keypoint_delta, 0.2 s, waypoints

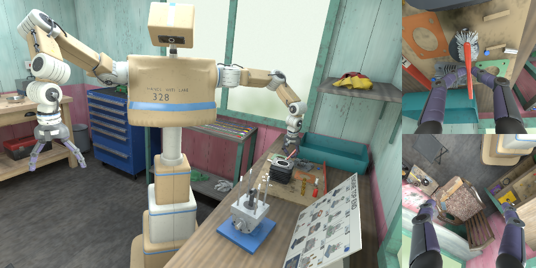R -440 391 661, 0 100 0, 97 0 24, 126, tips 0 -74 146, 0 74 147. L 562 581 1229, 17 96 20, -79 1 61, 5, tips 0 11 145, 0 -11 146. Base. Camera 1519, 2 36 93, 100 -6 0

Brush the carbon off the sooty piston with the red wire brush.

R499500499501501500501500501i500500500 L510499511505501497497501503t500478488i500532480 B500500500
